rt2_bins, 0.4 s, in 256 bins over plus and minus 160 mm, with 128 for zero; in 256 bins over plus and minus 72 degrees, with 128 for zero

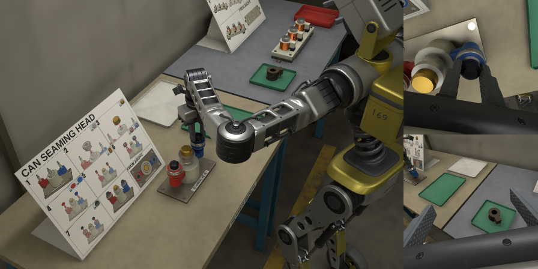R 373 -266 323, 50 80 -34, 86 -50 9, 110. L 332 417 128, 0 0 -100, -14 -99 0, 27. Base. Camera -478 1060 1004, 59 -48 -65, -64 -77 -1

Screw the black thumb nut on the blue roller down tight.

0 128 128 128 128 128 128 0 128 128 128 128 128 44 255 128 128 128
